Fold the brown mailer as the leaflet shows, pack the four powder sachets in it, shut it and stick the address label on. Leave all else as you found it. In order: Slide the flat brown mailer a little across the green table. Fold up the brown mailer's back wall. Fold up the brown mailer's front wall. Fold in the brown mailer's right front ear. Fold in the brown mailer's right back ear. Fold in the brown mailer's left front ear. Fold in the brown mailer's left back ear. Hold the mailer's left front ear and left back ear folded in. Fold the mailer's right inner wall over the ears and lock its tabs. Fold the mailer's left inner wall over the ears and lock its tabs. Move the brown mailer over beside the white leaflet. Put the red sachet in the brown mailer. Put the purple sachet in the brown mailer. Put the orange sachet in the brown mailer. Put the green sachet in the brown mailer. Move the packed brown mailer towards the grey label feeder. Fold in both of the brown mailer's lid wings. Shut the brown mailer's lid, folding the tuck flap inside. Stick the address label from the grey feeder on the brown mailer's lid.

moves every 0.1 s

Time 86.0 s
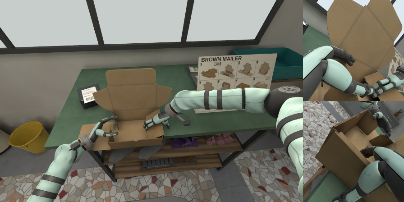C546 R510637333500600500400500490081t513490602i518599597m504601596e590563307 L462623327599505511511511401062t520497605i518421606m508423606e411623228 E494541

Rt500508502i500491504m500496502
R501500500t500508502i500491504m500496502
Rt500508502i500491504m500496503
Rt500508502i500490504m500496503
R500499500t500509501i500489504m500495503
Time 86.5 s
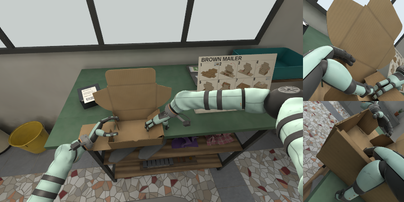C546 R510637333500600500400500490081t513500605i517593600m504596599e590563306 L462623327599505511511511401062t520497605i518421606m508423606e411623228 E494541

R500500501500500500500t500510500i500488504m500494502
R501500501t500510500i500488504m500494502
R502500500t501512501i500485505m500488505
Rt501520498i500476504m500482504
R501499500t501521496i500474501m500481502
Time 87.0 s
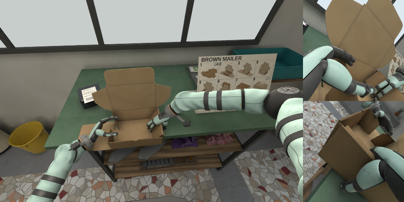C546 R510638333500600500400500490049t513518605i517578606m504582605e590563306 L462623327599505512511511401062t520497605i518421606m508423606e411623228 E494541

R500500500t501518495i500478499m500486500
R500500501t502518492i500477494m500483497
Rt502523489i499478493m500481496
R499499500t502524488i499482494m500484497
Rt503524488m500490499
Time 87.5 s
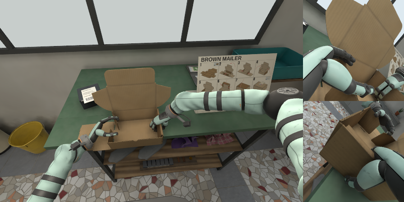C546 R510639333500600500400500490009t513531602i517553604m504554602e590564306 L462623327599505512511511401062t520497605i518421606m508423606e410623228 E494541

R498499499t503526486i500485495m500493499
Rt504528485i500485495m500494499
Rt504529484i500486495m500493499
R498498500t504530483i500486495m500493498
Rt505532481i500484494m500491497
Rt505533480i499483493m500490496
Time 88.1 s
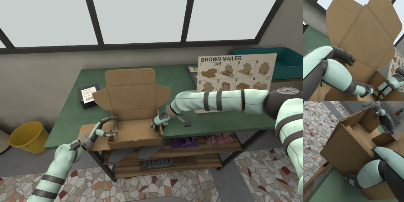C546 R511639333501600500400501490003t514533602i518549604m503550603e590564306 L462623327599505512511511401062t520497605i518421606m508423606e410623228 E494541

Rt505534478
Rt505534477i499482491m501490495
Ri502481491m501489494
hold
hold
